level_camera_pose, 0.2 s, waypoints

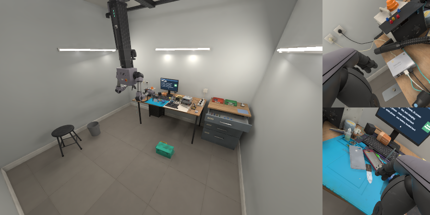R -133 837 1919, -6 99 11, 43 -7 90, 96, tips 15 -12 123, 26 105 124, 5 106 125, -16 106 122, -40 102 103. L -614 757 2298, 0 100 0, -49 0 -87, 96, tips 15 12 123, 26 -105 124, 5 -106 125, -16 -106 122, -40 -102 103. Base. Camera 1731, 0 47 88, 100 0 0
R467709730494599511543493590096t500500500i500500500m500500500r500500500l500500500 L347689824500600500451500413096t500500500i500500500m500500500r500500500l500500500 B500500500

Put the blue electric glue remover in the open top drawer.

R467709729495599511543493590096 B508466462
